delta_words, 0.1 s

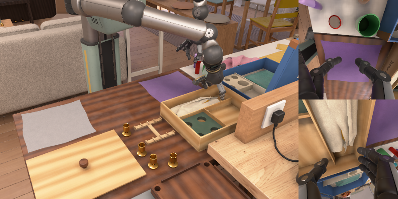R 291 613 1023, 23 88 41, -49 -26 83, 70, tips 0 -57 146, 23 29 147, 0 31 147, -23 33 147. L 224 580 1266, -8 100 -5, 51 0 -86, 30, tips 0 25 144, 23 -102 129, 0 -23 147, -23 -102 129. Base. Camera 1505, 0 55 84, 100 0 0

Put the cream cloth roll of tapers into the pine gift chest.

R right 5 away 4 tipaway 2 tipright 1 open 1t500500500i500500500m500500500r500500500 L right 0t500500500i500500500m500500500r500500500 B500500500
